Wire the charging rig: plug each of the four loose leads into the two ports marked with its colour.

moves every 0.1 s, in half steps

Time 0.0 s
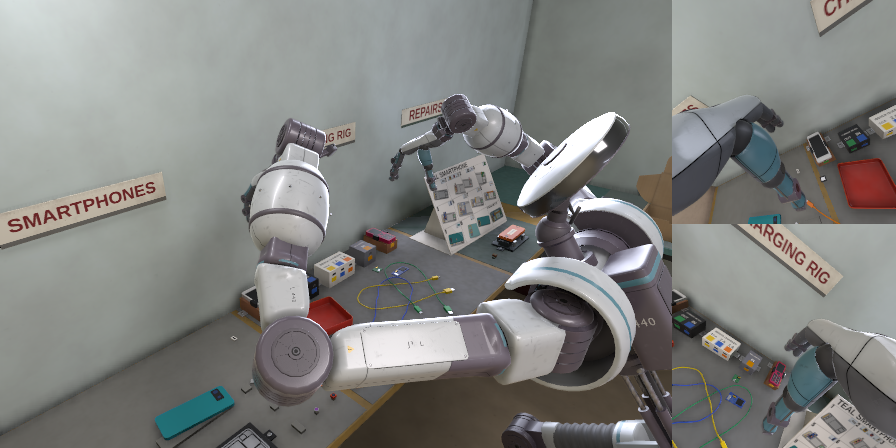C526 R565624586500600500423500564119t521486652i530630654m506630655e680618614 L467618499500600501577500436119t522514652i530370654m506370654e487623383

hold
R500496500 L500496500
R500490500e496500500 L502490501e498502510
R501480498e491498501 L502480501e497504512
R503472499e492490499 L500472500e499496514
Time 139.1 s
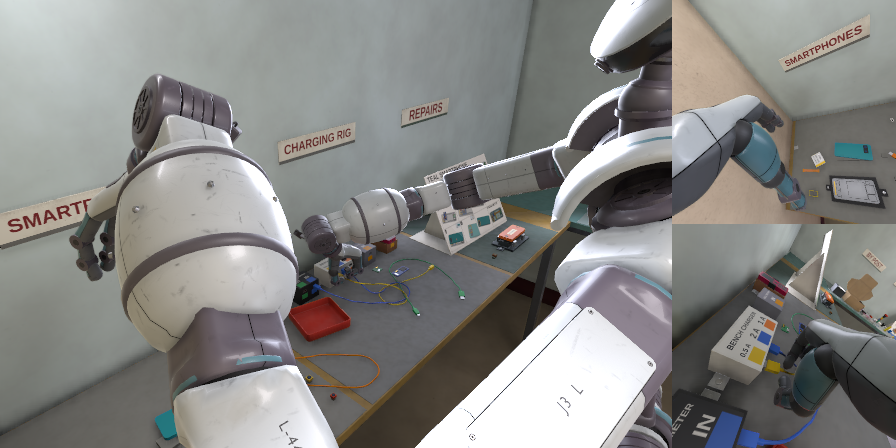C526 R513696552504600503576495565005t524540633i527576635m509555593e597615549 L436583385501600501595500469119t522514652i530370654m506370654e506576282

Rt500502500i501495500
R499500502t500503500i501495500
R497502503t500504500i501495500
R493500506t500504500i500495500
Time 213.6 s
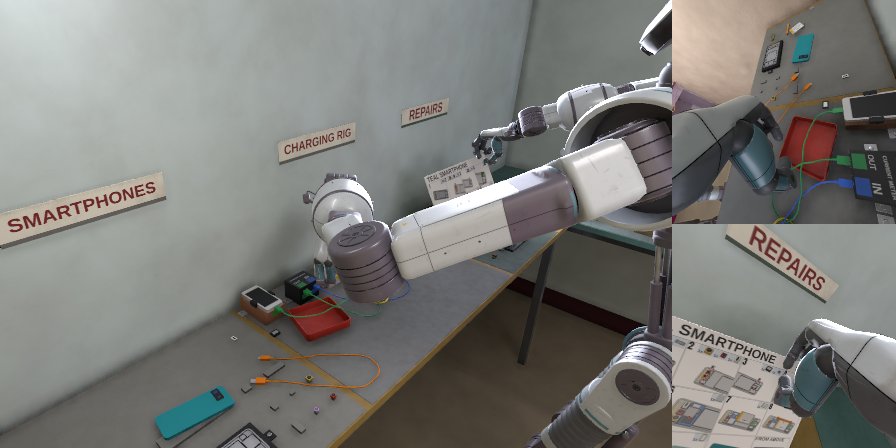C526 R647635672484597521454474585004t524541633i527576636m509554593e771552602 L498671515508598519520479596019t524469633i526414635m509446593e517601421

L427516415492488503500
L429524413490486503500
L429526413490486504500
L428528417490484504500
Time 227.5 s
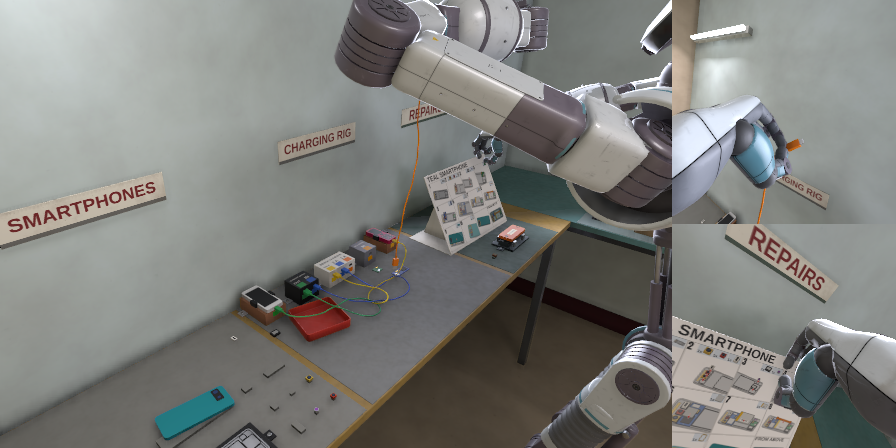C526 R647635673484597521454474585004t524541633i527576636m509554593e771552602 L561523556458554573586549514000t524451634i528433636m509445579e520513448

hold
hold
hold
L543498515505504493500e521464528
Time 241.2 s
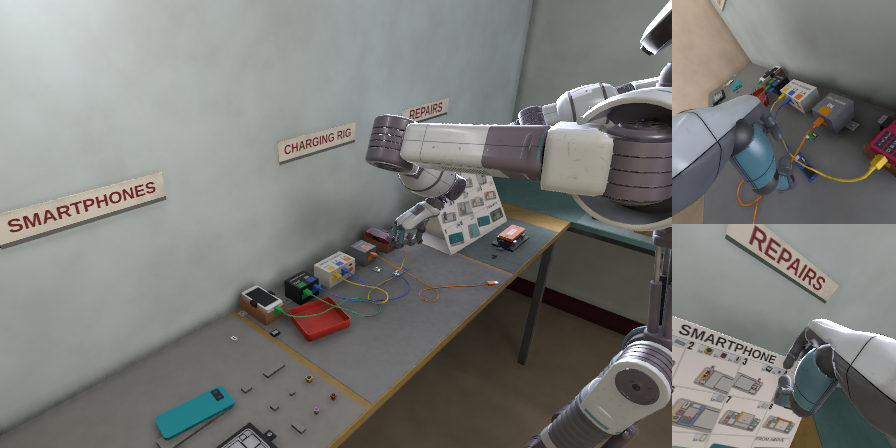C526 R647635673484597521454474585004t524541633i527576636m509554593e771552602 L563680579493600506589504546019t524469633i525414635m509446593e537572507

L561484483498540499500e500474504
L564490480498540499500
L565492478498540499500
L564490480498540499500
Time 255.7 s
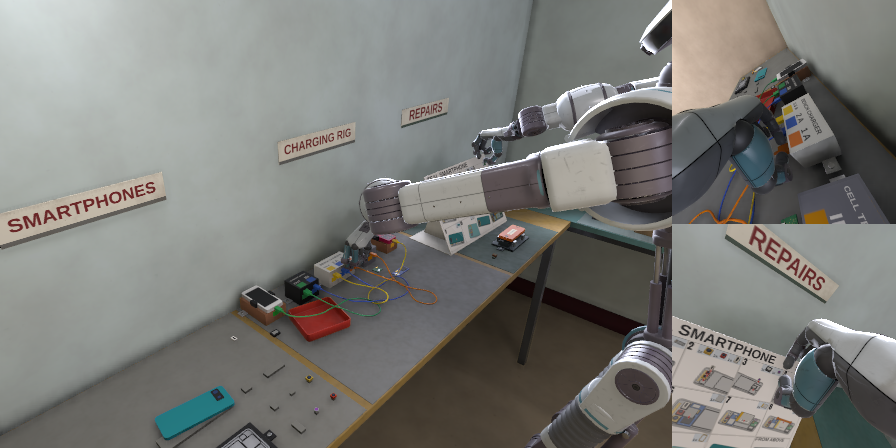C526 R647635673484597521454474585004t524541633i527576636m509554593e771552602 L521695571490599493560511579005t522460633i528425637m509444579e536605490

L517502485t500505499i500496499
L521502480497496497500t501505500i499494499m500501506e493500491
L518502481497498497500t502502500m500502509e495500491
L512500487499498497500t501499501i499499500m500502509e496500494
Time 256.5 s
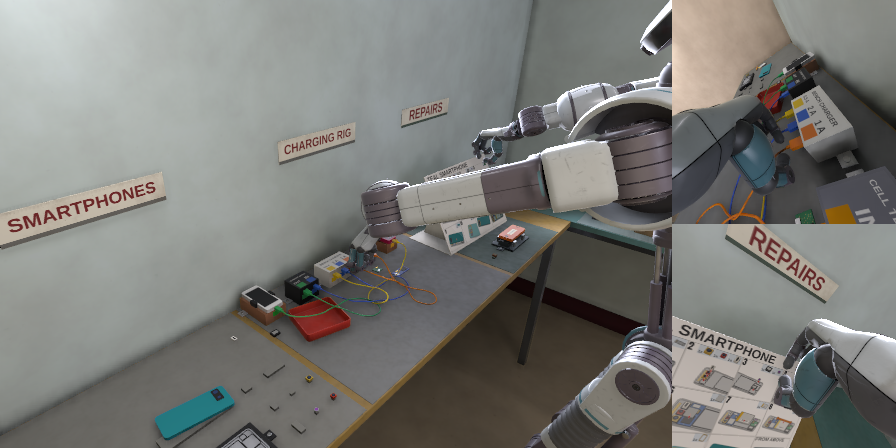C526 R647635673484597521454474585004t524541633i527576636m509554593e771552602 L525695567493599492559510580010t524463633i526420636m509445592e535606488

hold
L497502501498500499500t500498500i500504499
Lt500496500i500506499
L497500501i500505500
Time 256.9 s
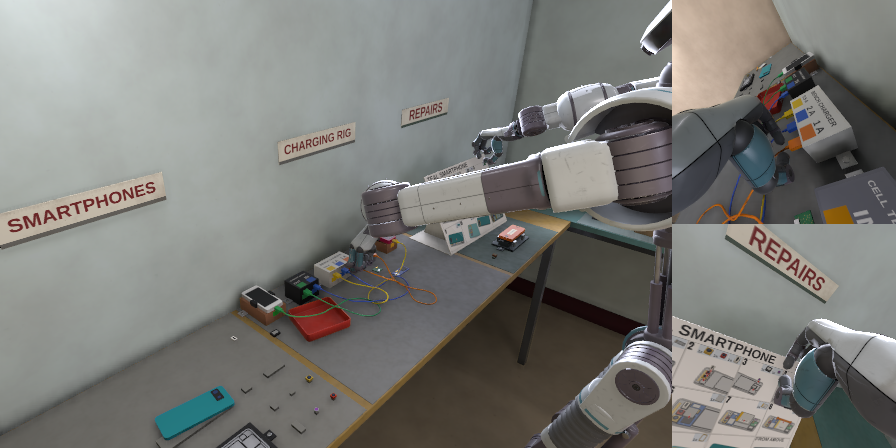C526 R647635673484597521454474585004t524541633i527576636m509554593e771552602 L525695567494599491559511580005t524461633i527425635m509445592e535606488

Lt500497500i500505500
Lt500497500i500505500
Lt500497500i501505500
L497500503t500496500i501505500
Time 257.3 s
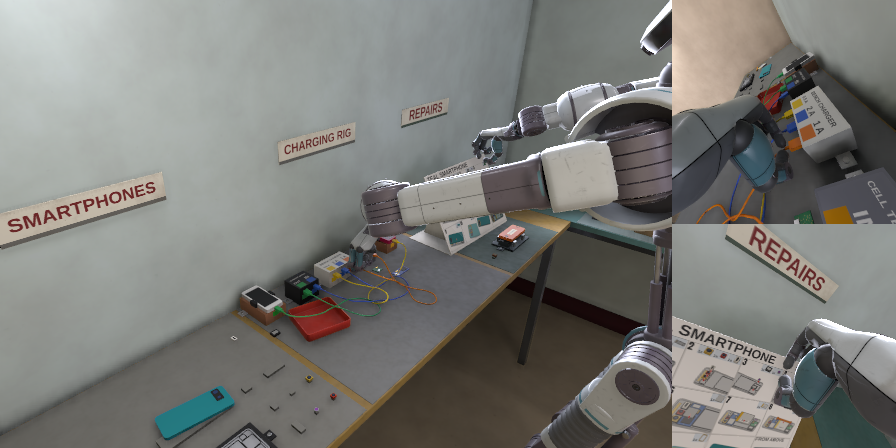C526 R647635673484597521454474585004t524541633i527576636m509554593e771552602 L525695567493599491559511580000t524457633i527431635m509445592e535606488

L493500506t500496500i501505500
L490500509t500496500
L490500509t500496500i500502500
L490500509t500495500i500505499
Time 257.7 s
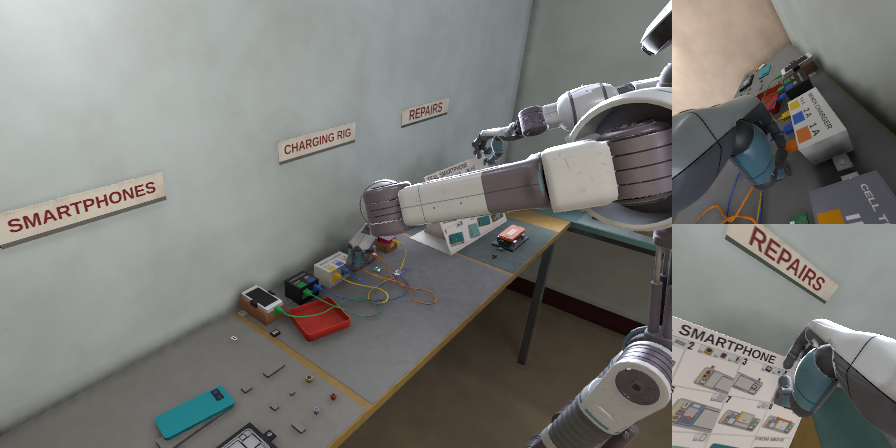C526 R647635672484597521454474585004t524541633i527576636m509554593e771552602 L523695568494599491559511580000t523453634i528433636m509445592e535606489

L489498511t501495499
Lt501494500
Lt502494499
Lt502493499
Lt502496497i501505496
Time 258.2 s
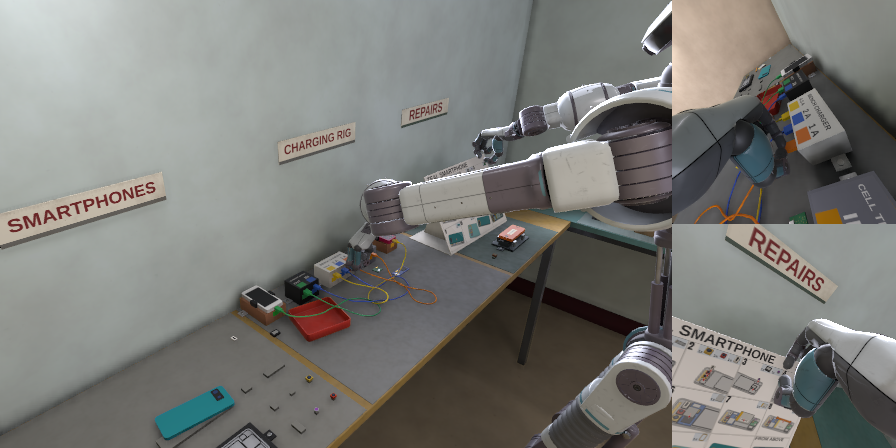C526 R648635672484596521454474585004t524541633i527576636m509554593e771552602 L523695568493599491559511580000t522450635i527432638m509445592e536606490

Lt503492495i502509494m500500497
L493502506t503493495i502508494m500500498
L497502501t503500498i501501497m500500499
L498502499t502507499i500494498m500500502
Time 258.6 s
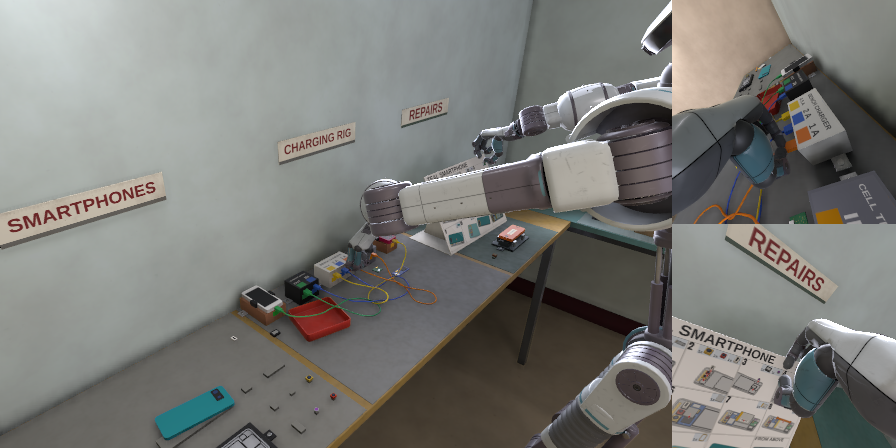C526 R647635672484596521454474585004t524541633i527576636m509554593e771552602 L523695568493599492558511580000t523451633i528432636m509445591e536606490

Lt502509500i499492499
L500500500t501509500i498492500m500500502
L505500498t502507500i499496500
L509500495i500499500
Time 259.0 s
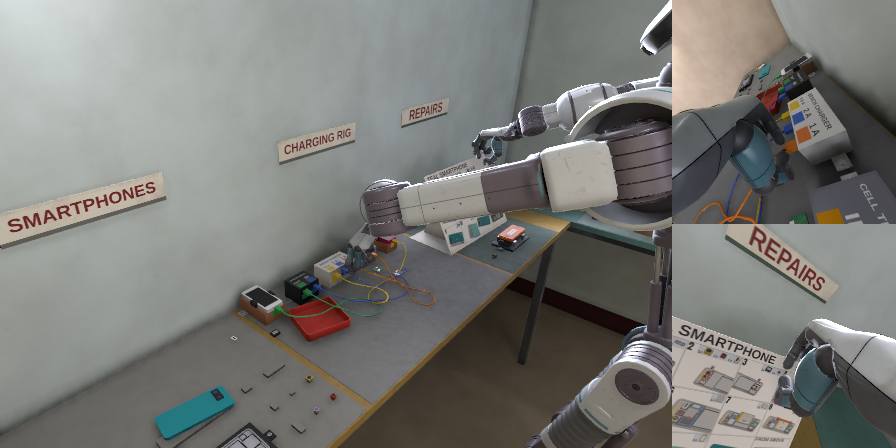C526 R647635673484597521454474585004t524541633i527576636m509554593e771552602 L524695568493599491559511580006t524461633i526423635m509445593e535606489

L509500493t501500500
L505500493501498498500t500498500
hold
L501500498
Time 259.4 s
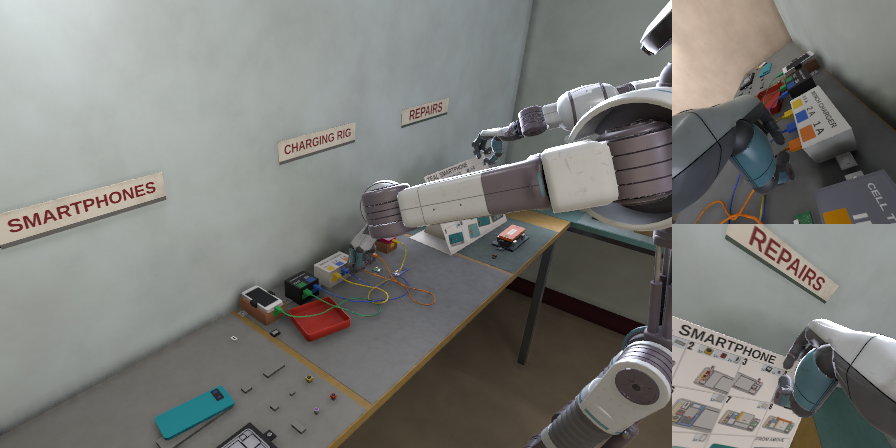C526 R647635673484597521454474585004t524541633i527576636m509554593e771552602 L525695567494599492558510581005t525460633i527424635m509445593e535606488

hold
hold
L499500502499502502500t499499500i500501500
Lt499496500i500505500
L499500502
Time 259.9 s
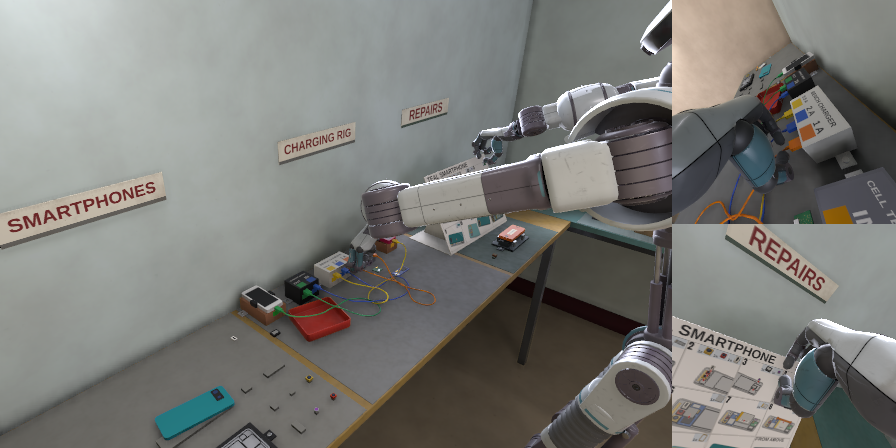C526 R647635673484597521454474585004t524541633i527576636m509554593e771552602 L525695567493599491559511580002t524458633i527425635m509445593e535606488

Lt500496500i500505500
Lt500497500i500505500
Lt500497500i500505500
L499500504t500497500i500505500
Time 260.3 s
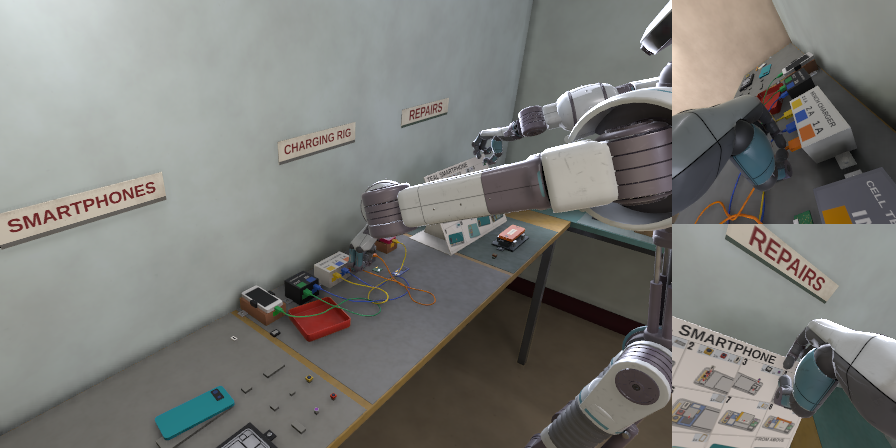C526 R647635673484597521454474585004t524541633i527576636m509554593e771552602 L525695567493599491559511580000t524454633i527432635m509445593e535606488

L496500505t500496500i500505500
L493500508t501496500i501505499
L490500509t501495500
L487498510t501494499i500501499
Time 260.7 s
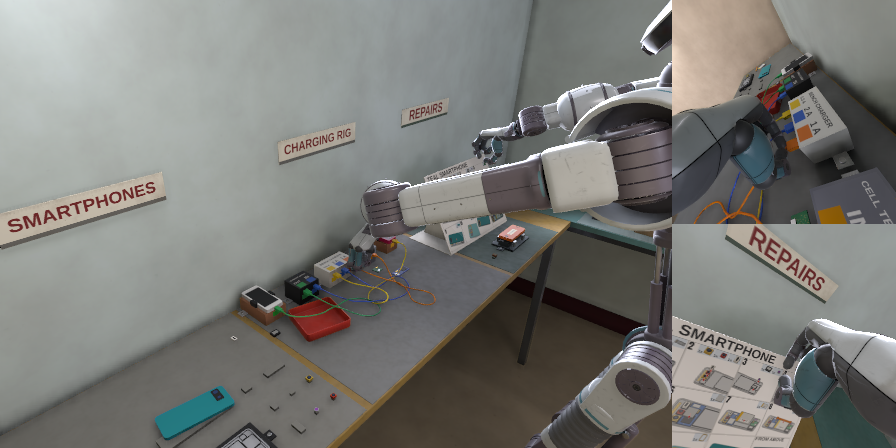C526 R647635672484596521454474585004t524541633i527576636m509554593e771552602 L524696568493599491559511580000t523452634i528434636m509445593e536606489

L487498510t501498499
L487500512t502495496i501507496m500500498
L487500512t503491495i502511494m500501496
Lt504489494i503514492
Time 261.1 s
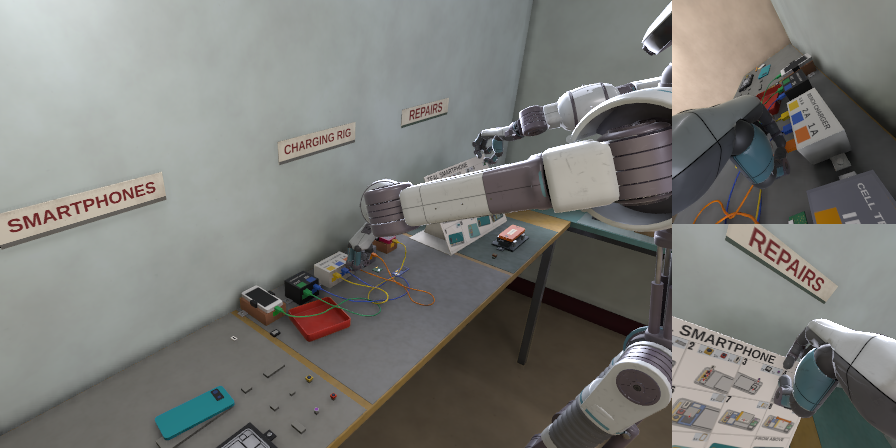C526 R648635672484596521454474585004t524541633i527576636m509554593e771552602 L523695568493599491559511580000t522450634i527433637m509445592e536606490

Lm500500496
L487502510m500500496
Lm500500496
L487502510500500500500m500500496
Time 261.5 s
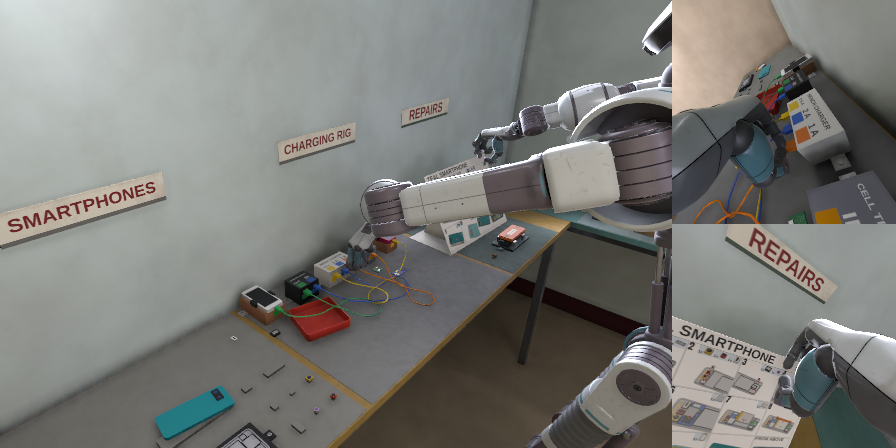C526 R648634672484596521454474585004t524541633i527576636m509554593e771552602 L523695568493599491559511580000t523450634i527434636m509446586e536606490

L491502507t503491494i502511493m500500498
L497502503t502498497i501503496m500500503
L497502501t502506499i500494498m500500503e497494501
L499502502t502509501i499491500m500502505
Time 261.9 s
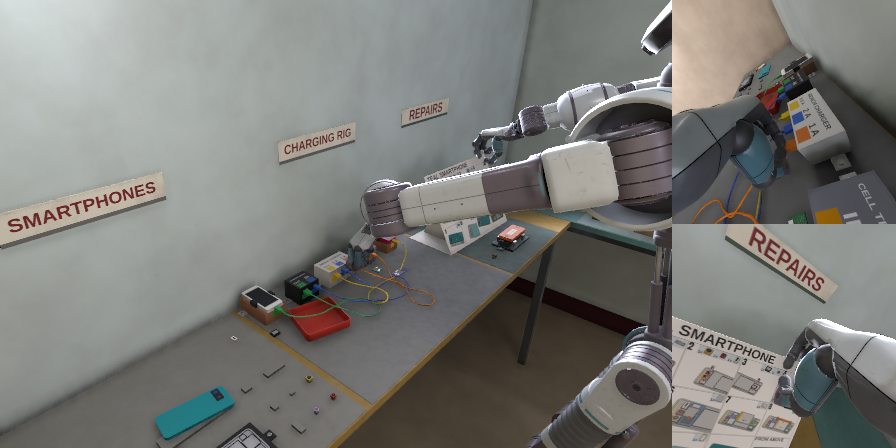C526 R647635673484596521454474585004t524541633i527576636m509554593e771552602 L523696568493599492558511580000t523451632i528432635m509446586e536606489

L500498500t502510501i499490500m500501505
L504500495t501507501i499493501m500499505
L507500492t500503500i500498500
L507498492t500499500i500501500
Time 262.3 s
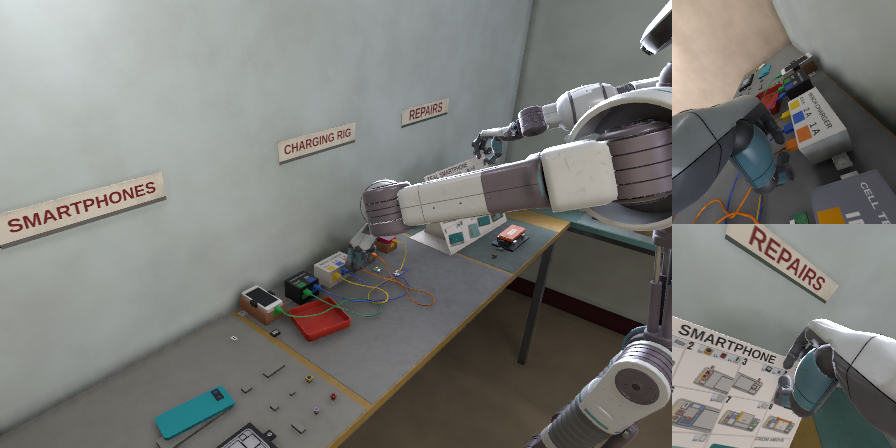C526 R647635673484597521454474585004t524541633i527576636m509554593e771552602 L524696568493599491559511580006t525461633i526422635m509446592e535606489

L505498493
hold
hold
hold
hold
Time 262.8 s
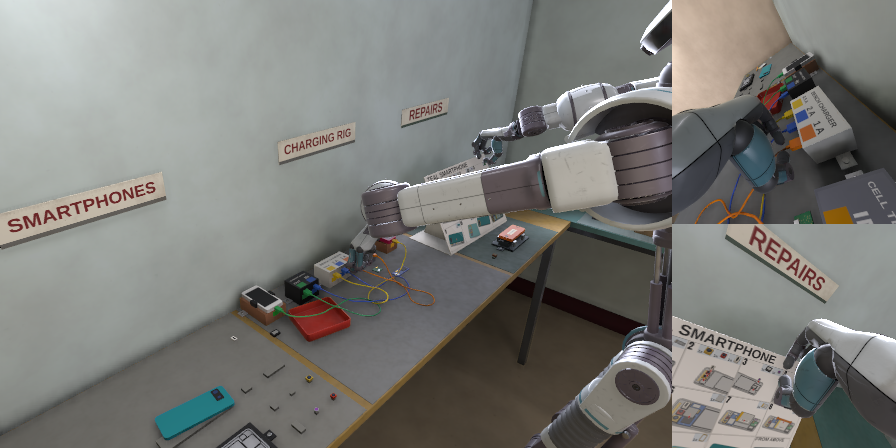C526 R647635673484597521454474585004t524541633i527576636m509554593e771552602 L525695567493599491559511580004t525459633i527424635m509446592e535606488

L504490500t500503500i500497500
L508480501502500501500
L519462506506500496500
L530452512512500492500
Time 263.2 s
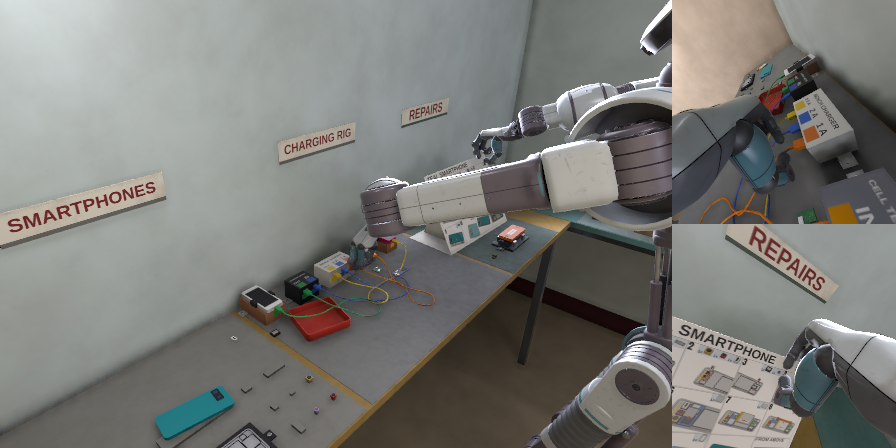C526 R647635673484597521454474585004t524541633i527576636m509554593e771552602 L526693567493599492558510580008t525462633i527421635m509446592e534605487

L546448531519500486500e485482490
L558454549523500481500e494486500
L566464565523500481500e507496516
L570476573519500484500e519504529
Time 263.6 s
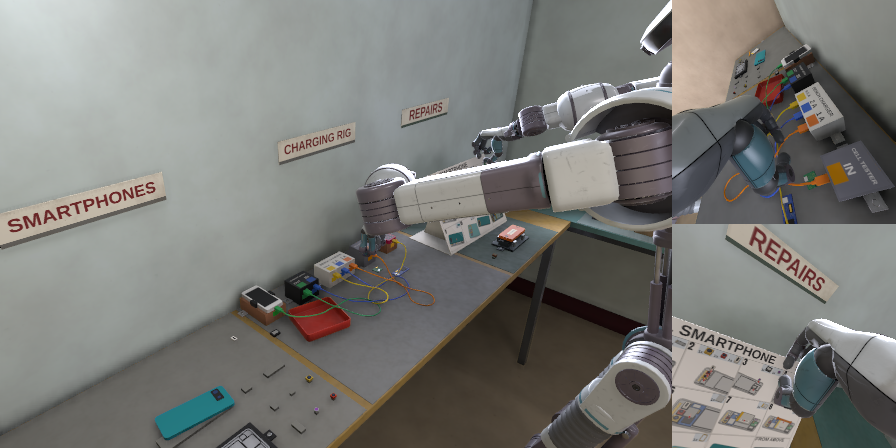C526 R647635672484596521454474585004t524541633i527576636m509554593e771552602 L538682577504600508559491580008t525462634i527421635m509446592e532602487

L570490578517500485500e529510542
L569498581516500487500e535510546
L566506582517500490500e542512547
L565516580517500490500e544516546
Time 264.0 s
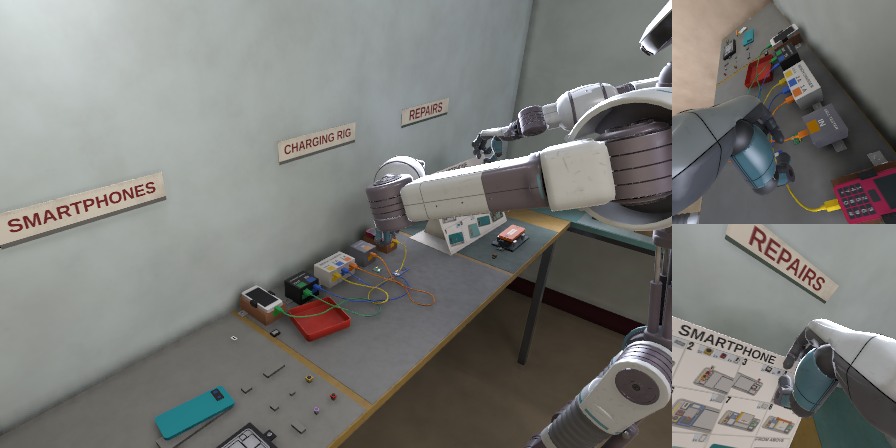C526 R647635673484597521454474585004t524541633i527576636m509554593e771552602 L550681591512598517557479579008t525462634i527421635m509446592e539604496

L562530577517500490500e546522542
L554542569515500489500e544526535
L539548552514500491500e534528522
L524548536512500492500e522526509
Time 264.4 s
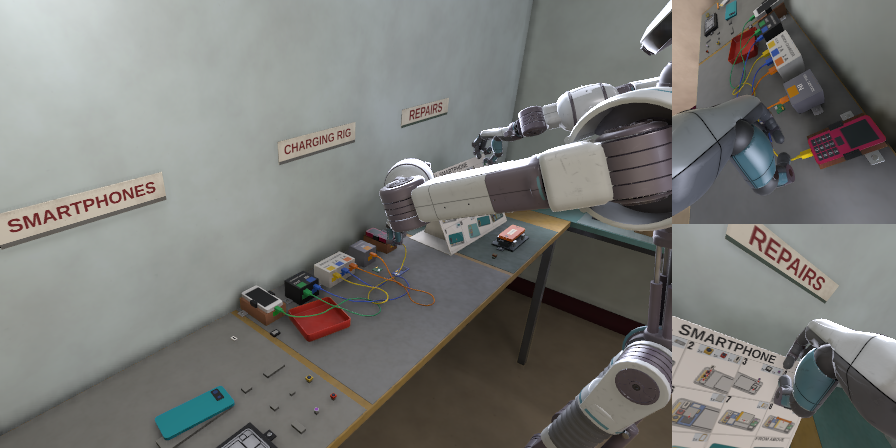C526 R647635673484597521454474585004t524541633i527576636m509554593e771552602 L563687607520594527555466576008t525462634i527421635m509446592e548609504

L512538518509500495500e513520501
L506528507505500498500e508514497
L499512502504500500500e502506494
L500508500
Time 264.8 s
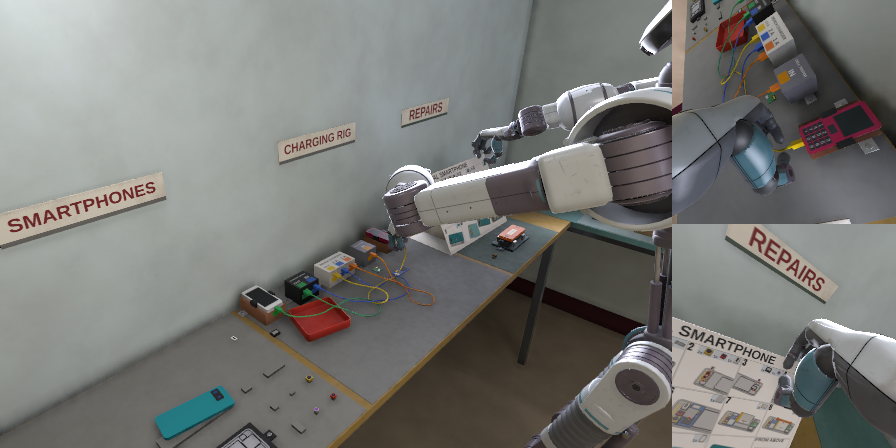C526 R647635673484596521454474585004t524541633i527576636m509554593e771552602 L565694611522592532554461575008t525462634i527421635m509446592e550612504

hold
hold
hold
L497502501t500495500i500503500
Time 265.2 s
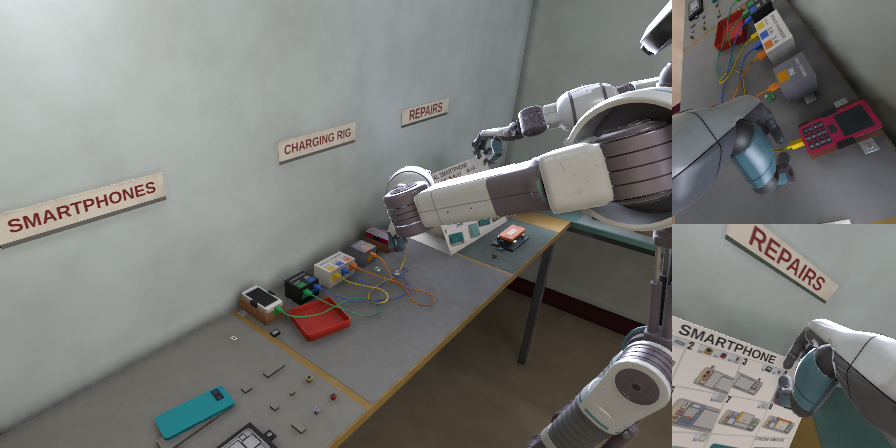C526 R647635673484597521454474585004t524541633i527576636m509554593e771552602 L565695611523592533554460574008t525462634i527421635m509446592e550612504

L497504503500498500500t499493500i500505500
Li500505500
Lt500497500i501505500
Lt500498500i500505500
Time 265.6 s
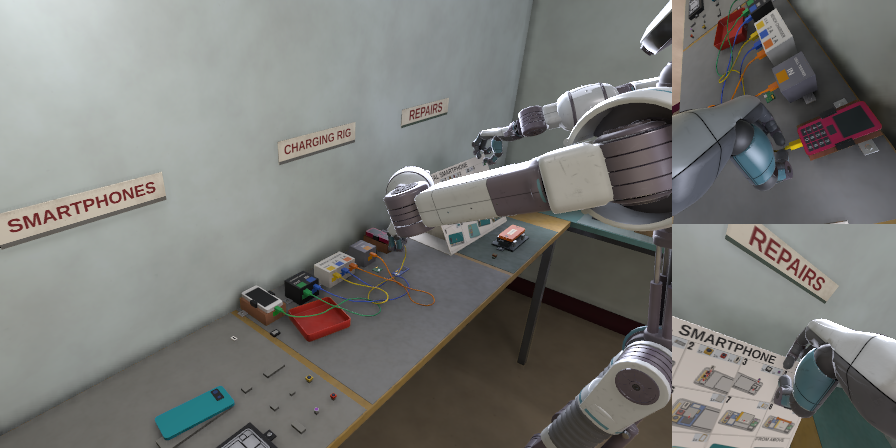C526 R647635673484597521454474585004t524541633i527576636m509554593e771552602 L565695611522592533553460575000t524456634i527427635m509446592e551613504

Lt500498500i500505500
L497500503t500497500i500505500
L493500506t500496500i500505500
L491500507t500496500i500505500
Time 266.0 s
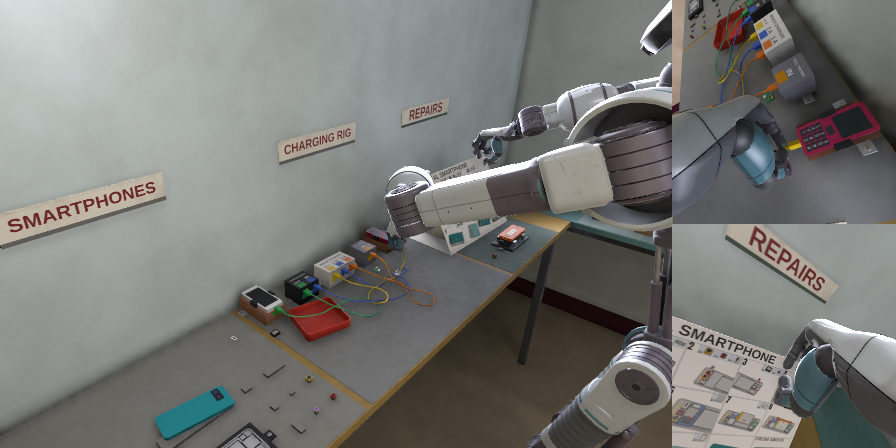C526 R647635673484597521454474585004t524541633i527576636m509554593e771552602 L564695611522592533553460575000t524453634i527433636m509446592e551612505

L490500509t501495499i501505499
L490500509t501495499i501505498
L492500510t501494499i500501499
Lt502497498i501504498
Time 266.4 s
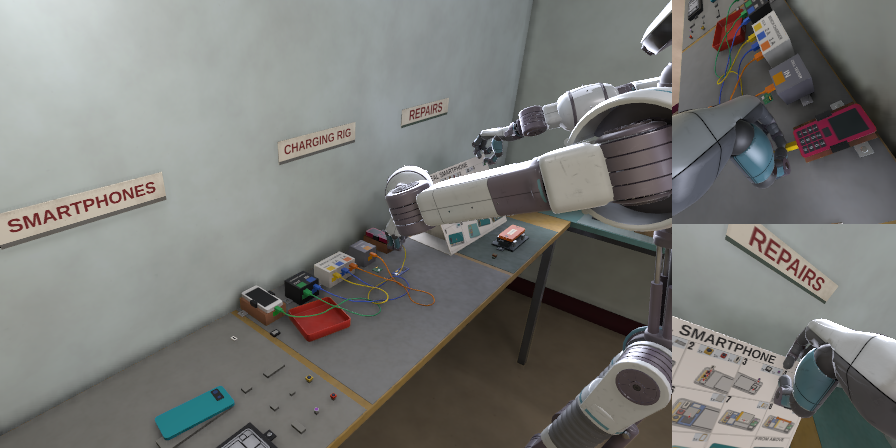C526 R647635672484596521454474585004t524541633i527576636m509554593e771552602 L563695612522592533553460575000t522450634i527433637m509446592e552612506

L493500508t503493496i502509495m500500497
Lt503489493i503514492m500501496
Lm500500496
Lm500500496
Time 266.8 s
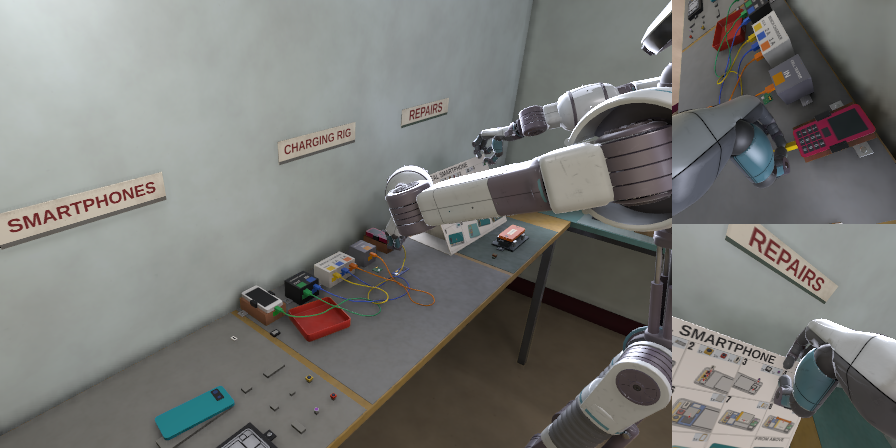C526 R647635672484596521454474585004t524541633i527576636m509554593e771552602 L563695612522592533553460575000t523449634i527433637m509446589e552612506

Lm500500496
L496500505t503491494i503512493m500501498
L499500502t502498497i501504496m500500502
Lt500507499i498495498m499500506
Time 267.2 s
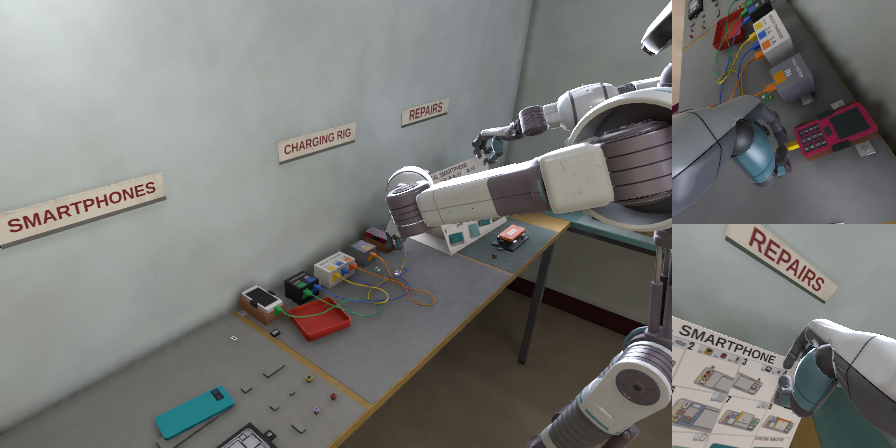C526 R647635672484596521454474585004t524541633i527576636m509554593e771552602 L564695612522592533553460575000t525450634i531433637m509446586e552613505

L496498505t499509499i496491499m499499507
L498500499t500509501i498491500
L504500495t500505500
L505500493t500501500i499499500
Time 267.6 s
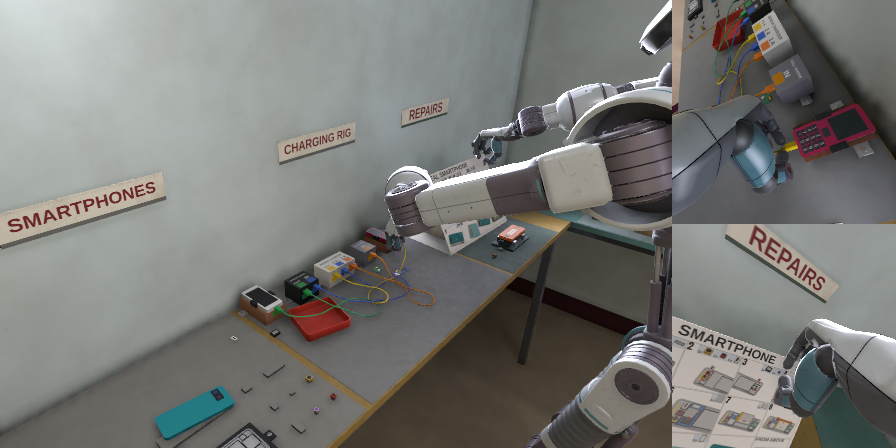C526 R647635673484597521454474585004t524541633i527576636m509554593e771552602 L563695612522592533553460575004t524460633i527424635m508445593e551612505

L505498493
hold
hold
L500498500
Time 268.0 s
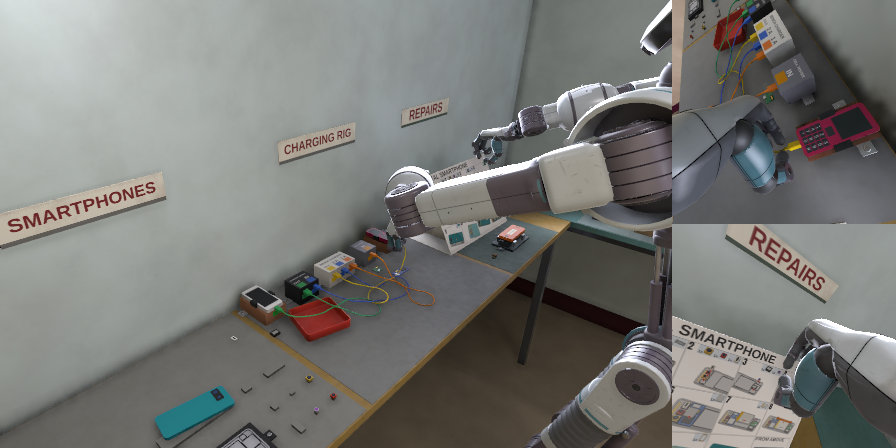C526 R647635673484597521454474585004t524541633i527576636m509554593e771552602 L564695611522592533553460575004t524459633i526424635m508445593e551613504

hold
hold
L503502499501500498500t500498500i500502500
L504502500t500495500i500505500
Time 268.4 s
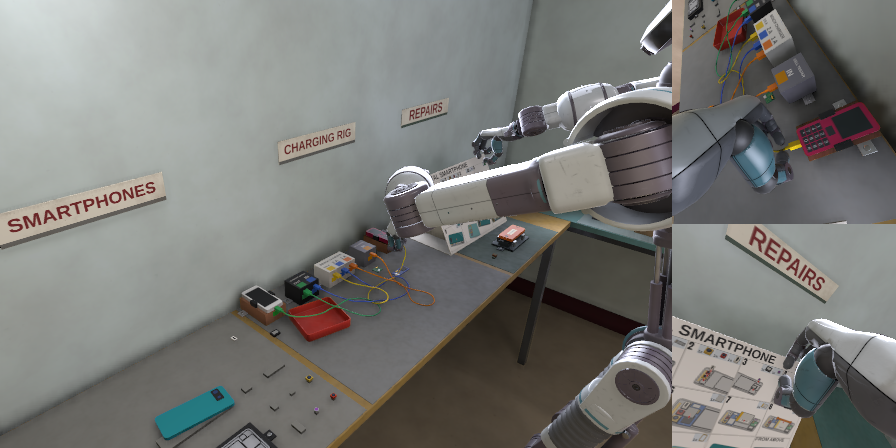C526 R647635673484597521454474585004t524541633i527576636m509554593e771552602 L564695611523592533553460575002t524458633i527425635m508445593e551613504

L504502500t500495500
L502500501500502500500t500496500i500505500
Lt500497500i500505500
Lt500497500i500505500
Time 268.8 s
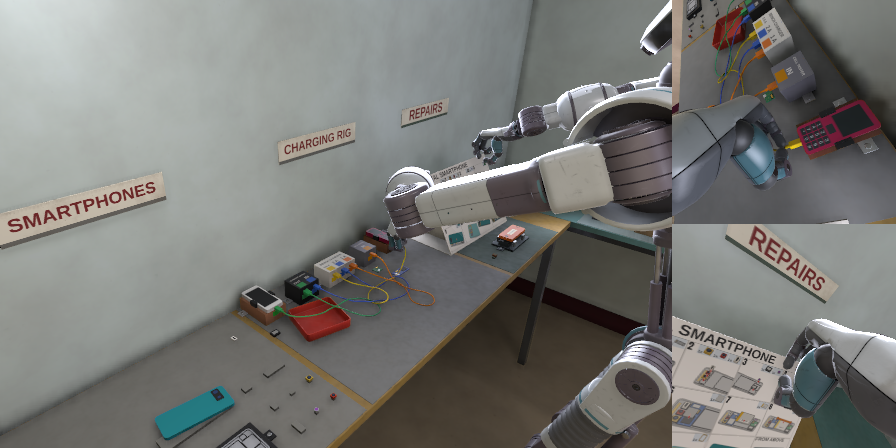C526 R647635673484597521454474585004t524541633i527576636m509554593e771552602 L565695611523592533554460574000t524453633i527431636m508445593e551613504

L497498501t500497500i500505500
L494498504t500496500i501505499
L493498508t500496500i501506498
L492500510t501495500
